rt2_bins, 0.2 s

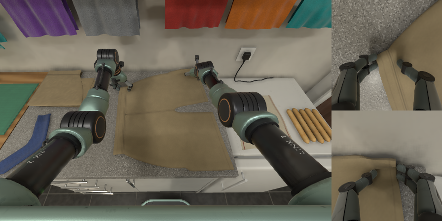R 833 -172 170, 73 0 -69, 13 -98 13, 43, tips 0 -30 146, 12 30 146, -12 30 146. L 706 234 170, 21 0 -98, -24 -97 -5, 43, tips 0 31 146, 12 -29 147, -12 -28 147. Base. Head 0 54. Camera 127 0 769, 58 0 -81, 0 -100 0

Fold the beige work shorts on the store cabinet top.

0 128 130 128 127 128 129 186 128 131 128 128 125 128 128 125 128 127 126 128 128 128 128 191 128 124 128 128 132 128 128 132 128 128 128 128 128 128
